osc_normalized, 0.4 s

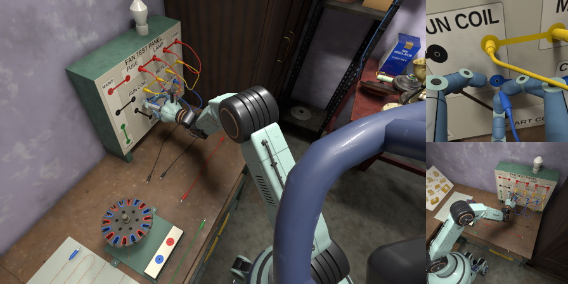R 665 -294 220, 100 -7 -6, -9 -78 -62, 20, tips 0 -24 136, 11 10 129, -11 10 129. Base. Camera 140 236 852, 26 -58 -77, -88 -46 5

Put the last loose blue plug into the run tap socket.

[-0.079, -0.004, -0.002, 0.002, -0.083, 0.101, 0.92, 0.000, 0.152, -0.105, -0.135, -0.101, -0.149, 0.140, -0.101, -0.154, 0.000, 0.000, 0.000]
